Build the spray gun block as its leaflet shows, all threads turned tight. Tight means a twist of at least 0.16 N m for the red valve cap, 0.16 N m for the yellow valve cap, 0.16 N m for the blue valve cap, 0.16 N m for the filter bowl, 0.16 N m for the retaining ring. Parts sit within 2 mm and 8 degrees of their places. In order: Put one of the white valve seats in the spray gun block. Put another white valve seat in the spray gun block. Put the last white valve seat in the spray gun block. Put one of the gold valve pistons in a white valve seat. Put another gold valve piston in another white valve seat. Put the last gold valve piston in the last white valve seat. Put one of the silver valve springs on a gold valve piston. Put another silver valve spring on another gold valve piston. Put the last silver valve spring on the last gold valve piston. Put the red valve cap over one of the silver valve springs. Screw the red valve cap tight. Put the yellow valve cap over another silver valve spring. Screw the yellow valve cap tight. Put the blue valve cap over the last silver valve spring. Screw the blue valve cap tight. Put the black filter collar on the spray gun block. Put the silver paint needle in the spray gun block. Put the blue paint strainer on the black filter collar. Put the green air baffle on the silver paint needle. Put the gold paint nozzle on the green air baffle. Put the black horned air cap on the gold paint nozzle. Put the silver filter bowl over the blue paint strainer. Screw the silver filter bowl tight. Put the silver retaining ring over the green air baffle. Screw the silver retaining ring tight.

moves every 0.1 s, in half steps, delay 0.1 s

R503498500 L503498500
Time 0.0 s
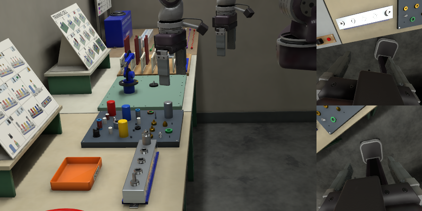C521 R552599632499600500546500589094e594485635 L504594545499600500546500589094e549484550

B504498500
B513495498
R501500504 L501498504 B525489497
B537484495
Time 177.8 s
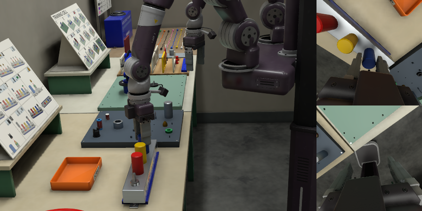C521 R529629695500600501550500587094e567513689 L478648560500600500447500585040e508530575

L501496501499390501500
L503496500499388501500
L503498500500394500500
L503498500500412500500
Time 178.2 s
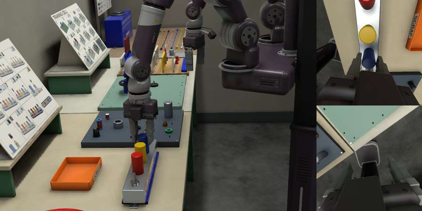C521 R529629695500600501550500587094e567513689 L478648560499600500402499520040e508530575

L503498500500436500500
L501498501500466500500
hold
hold
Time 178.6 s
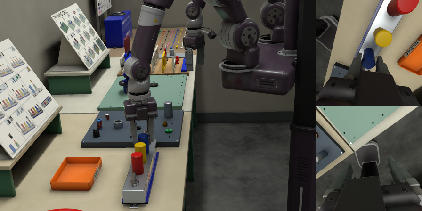C521 R529629695500600501550500587094e567513689 L478648560500600500402500480040e508530575

L504498502500500500460
hold
hold
hold
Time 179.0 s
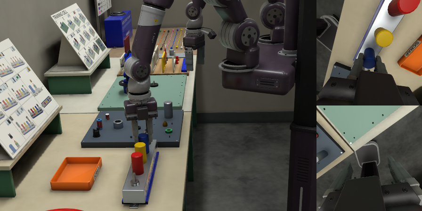C521 R529629695500600501550500587094e567513689 L478648561500600500402500480032e508530575

L501498499500506500500
L501498499500530500500
L500498500499558501500
L500498500501582501500
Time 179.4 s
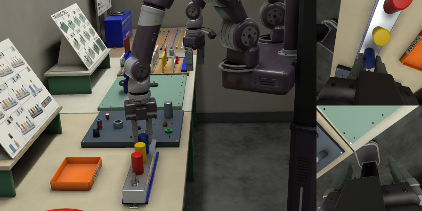C521 R529629695500600500550500587094e567513689 L478648561500600500400500495032e508530575

L500498500501598501500
L500498500501604501500
L500498500501604501500
L500496500501604501500
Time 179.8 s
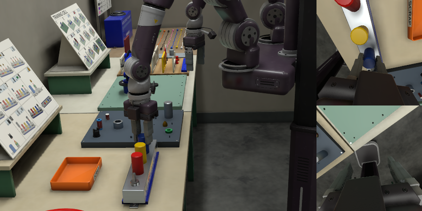C521 R529629695500600501550500587094e567513689 L478648561500600500421500561032e508530575

L500496500501604501500
L500496500501606501500
L500496500501604501500
L500496500501604501500
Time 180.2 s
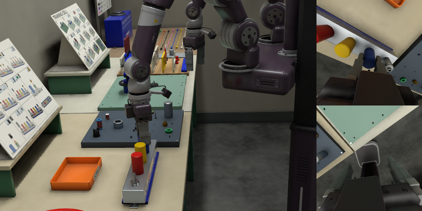C521 R529629695500600501550500587094e567513689 L478648560500600500485500599032e508530575

L500496500501606501500
L500496500501606501500
L501496501501606501500
L501496501503604500500
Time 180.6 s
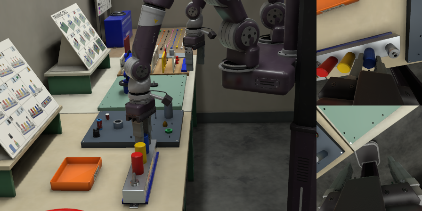C521 R529629695500600501550500587094e567513689 L478648560500600500558501581032e508530575

L501496501501604499500
L501496501500604500500
L501496501500604500500
L501496501501604499500
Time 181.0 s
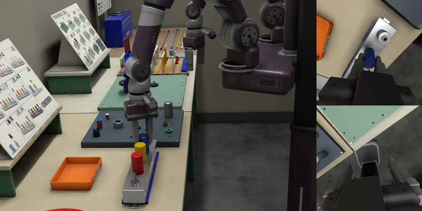C521 R529629695500600501550500587094e567513689 L478648560499600500598501518032e508530575

L501496501501600499500
L501496501500584500500
L501496501500560500500
L501496501500534500500
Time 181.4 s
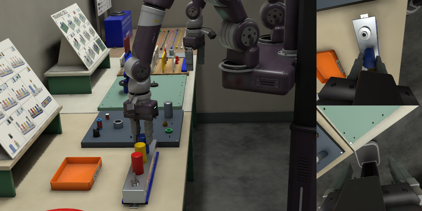C521 R529629695500600501550500587094e567513689 L478648561500600500587500451032e508530575

hold
hold
hold
L500496500500502500512
hold
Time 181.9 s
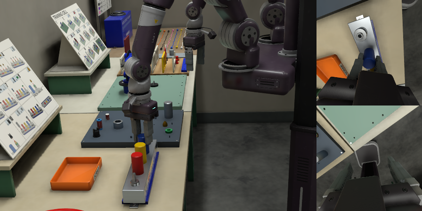C521 R529629695500600501550500587094e567513689 L478648561500600500584500446032e508530575

hold
L504498502
hold
hold
hold
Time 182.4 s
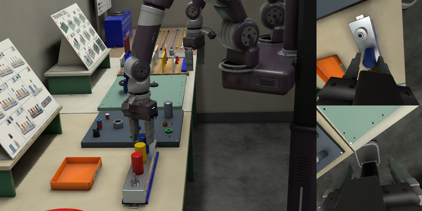C521 R529629695500600501550500587094e567513689 L478648561500600500584500445044e508530575

L503480500
L503462500
L501448504500498500500
L502446511500492500500
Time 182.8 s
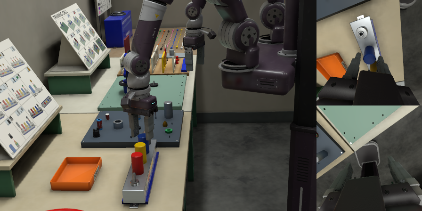C521 R528629695500600501550500587094e567513689 L478643560500600500584500446044e510527576

L498462537500470500500
L494484562500444500494
L493500573500424500500
L493508573500414500500
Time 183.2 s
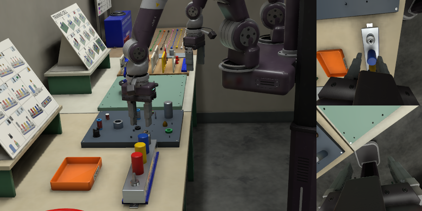C521 R529629695500600501550500587094e567513689 L477637570499600499596500471038e513522582

L495510569501410499500
L495512563503410500500
L495512561501408501500
L496512558500406500500
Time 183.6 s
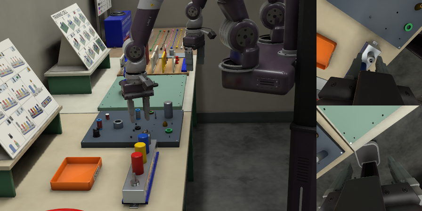C521 R529629695500600501550500587094e567513689 L475640584500600500593500536038e511522590

L497512556500408500500
L496514555501410501500
L496514555501410501500
L496514555501410501500
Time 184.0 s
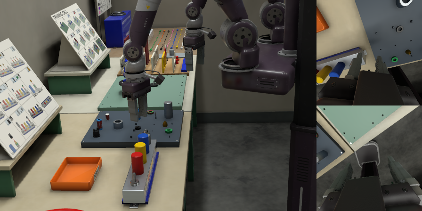C521 R529629695500600501550500587094e567513689 L474643596500600500549500587038e508524597

L497516556501408501500
L496518558501410501500
L495520561501410501500
L495522563503410500500
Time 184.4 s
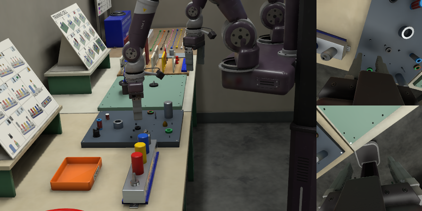C521 R529629695500600501550500587094e567513689 L472646608499600500485500599038e505527604

L494528568503410500500
L494532568500416500500
L496530555501438501500
L500526535501462501500
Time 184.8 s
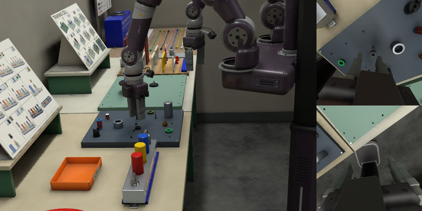C521 R529629695500600501550500587094e567513689 L470653622500600500430500571038e502533613

L501514516501482501500
L501504504
hold
hold
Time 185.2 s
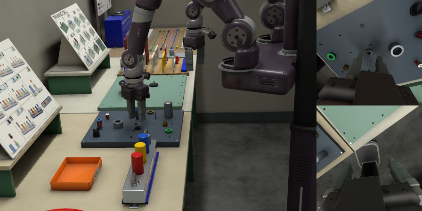C521 R529629695500600501550500587094e567513689 L470655625499600500421499562038e500536616

L501510499
L500524497
L500532497
L501530499
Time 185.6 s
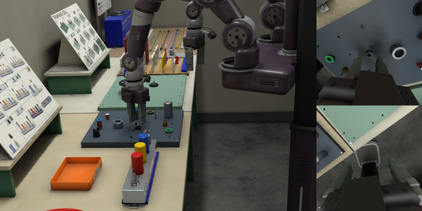C521 R529629695500600500550500587094e567513689 L470659624500600500422499562038e499538616

L503524500
L503516500
hold
L503500500
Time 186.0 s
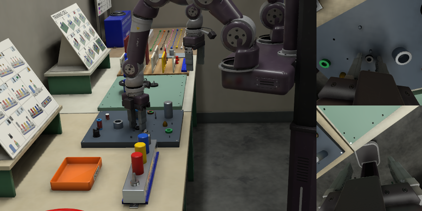C521 R529629695500600500550500587094e567513689 L470664624499600500422499562038e497543617

hold
L503498500500500500462
hold
hold
hold
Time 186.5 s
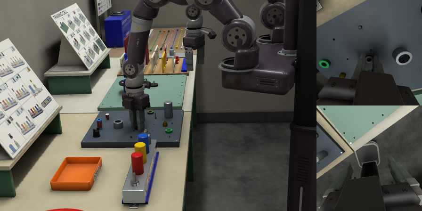C521 R529629695500600500550500587094e567513689 L470664624499600500422499562021e497543617

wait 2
L500484500
L500468494
L503456470500502500500
L506454444500506500500
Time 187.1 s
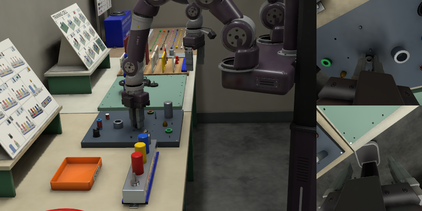C521 R529629695500600500550500587094e567513689 L470661624499600500422499562021e498540616

L504454418500510500500
L505454401499514499500
L506456393499516499500
L506460393499516499500
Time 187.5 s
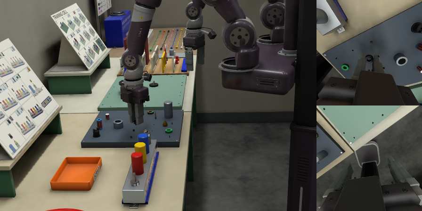C521 R529629695500600500550500587094e567513689 L471650605499600501427498569021e503530601

L506464390497518500500
L506466390497520500500
L506466390497522500500
L506470390497522500500
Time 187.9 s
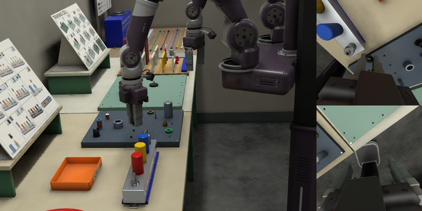C521 R529629695500600500550500587094e567513689 L471644585499600501436498577021e506526590

L504472388497522500500
L504474388499522499500
L506478387499522499500
L506480387497520500500
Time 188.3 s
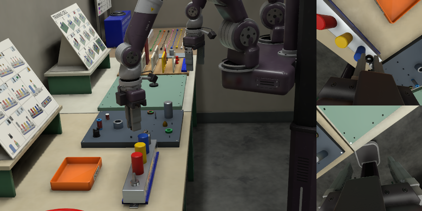C521 R529629695500600500550500587094e567513689 L472637559499600502451498587021e511525575

L507484386497520500500
L507490386497520500500
L506498384497518500500
L506508387497516500500
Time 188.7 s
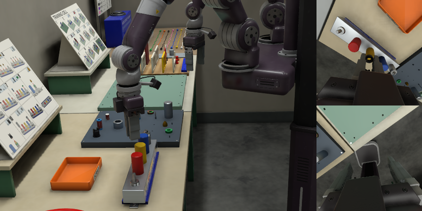C521 R529629695500600500550500587094e567513689 L473635535500600501464499593021e512530562

L505526398497516500500
L505542412499514501500
L504546442499508501500
L503540473496504501500
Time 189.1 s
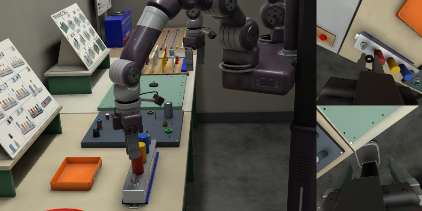C521 R529629695500600500550500587094e567513689 L474641514500600502474499596021e511541551

L502522493496502501500
hold
hold
hold
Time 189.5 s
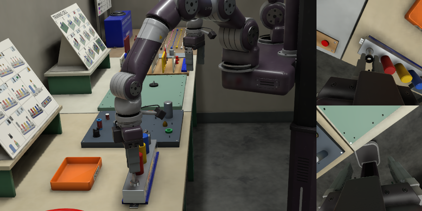C521 R529629695500600500550500587094e567513689 L474646512500600500475500597021e511543551

L501506501
L503512503
L503514503
L501512501
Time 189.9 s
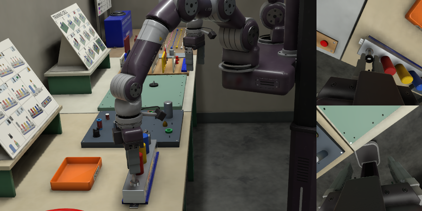C521 R529629695500600501550500587094e567513689 L474647513500600500475500597021e511544550

L501512501
L501510501
hold
hold
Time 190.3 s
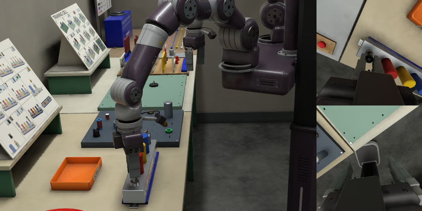C521 R529629695500600501550500587094e567513689 L473650513500600500475500597021e510546550

hold
L503508500
L503516500
L503520503
L501516501500500500512
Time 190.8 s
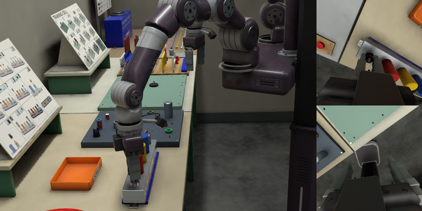C521 R529629695500600501550500587094e567513689 L474652513500600500475500597021e509548549

L503508500
hold
hold
L501498501
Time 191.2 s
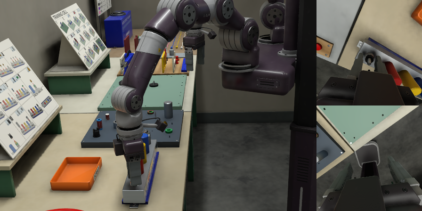C521 R529629695500600501550500587094e567513689 L474655513500600500475500597033e509550549

hold
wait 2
L503480500
L503460503
L502434509
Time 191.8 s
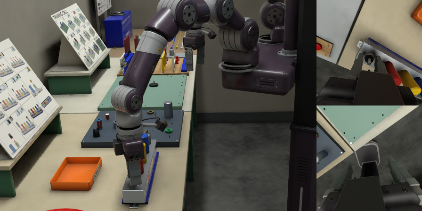C521 R529629695500600501550500587094e567513689 L474652513500600500475500597033e510547550

L503416519500502500487
L507420550500504500500
L510438583500506500500
L512460603501506499500
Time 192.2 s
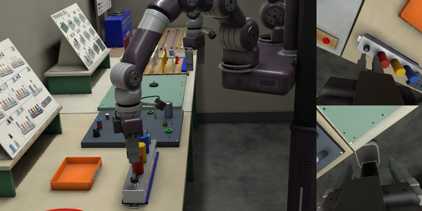C521 R529629695500600501550500587094e567513689 L474639518499600499476501597020e512536555

L514476611503506500500
L514490614503508500500
L514496617501510499500
L514500617501510499500
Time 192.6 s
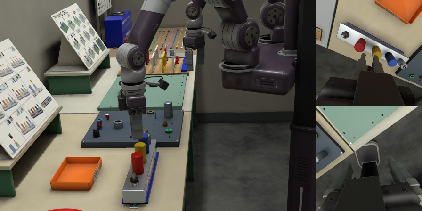C521 R529629695500600501550500587094e567513689 L476633540499600499481501598020e515525568

L514504617503510500500
L514508614503510500500
Re501500499 L515510616501510499500e490486555
L514512614501510499500
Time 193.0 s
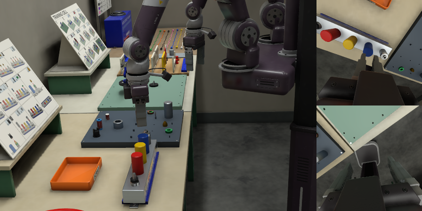C521 R529629695500600501550500587094e567513689 L478634565499600499488501599020e515520581

L512514615503510500500
L514516614503510500500
L514516617503510500500
L514518614503510500500
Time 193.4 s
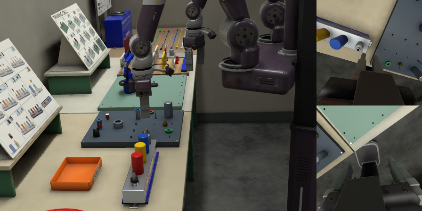C521 R529629695500600501550500587094e567513689 L480638589500600499495501600020e513519594

L514520614503510500500
L515522613503510500500
L514524614503508500500
L513526613503508500500
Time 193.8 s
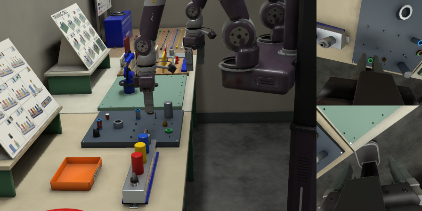C521 R529629695500600501550500587094e567513689 L483642612500600499502501600020e511522608

L514528611503508500500
L513530607504506502500
L512532600504506502500
L510528574
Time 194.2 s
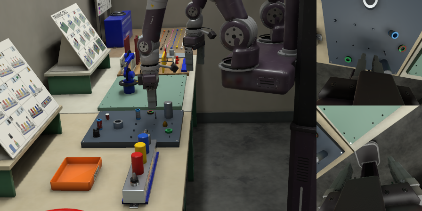C521 R529629695500600501550500587094e567513689 L485648636500600499508501600020e510527624

L507522547503502500500
L503512521
hold
hold
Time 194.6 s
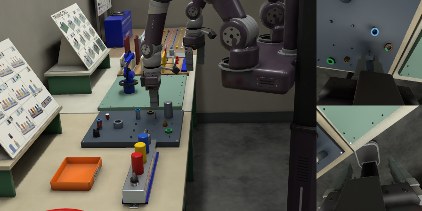C521 R529629696500600500550500587094e567513689 L486653647500600500509500600020e510532632

hold
L503510500
L503522500
L503530500
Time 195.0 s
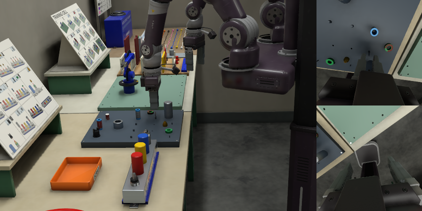C521 R529629695500600500550500587094e567513689 L486654647499600501510499600020e510533632

L503528500
L503522500
L503516500
hold
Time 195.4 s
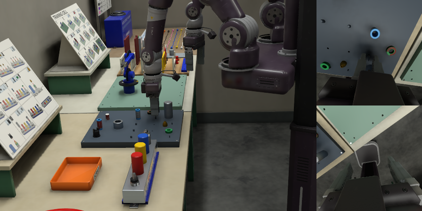C521 R529629695500600500550500587094e567513689 L486660647500600501510499600020e507538633

hold
L501498499
L501498499500500500480
hold
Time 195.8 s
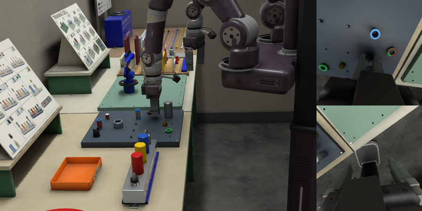C521 R529629695500600500550500587094e567513689 L486661647499600501510499600019e507539634

hold
hold
hold
hold
L503484500
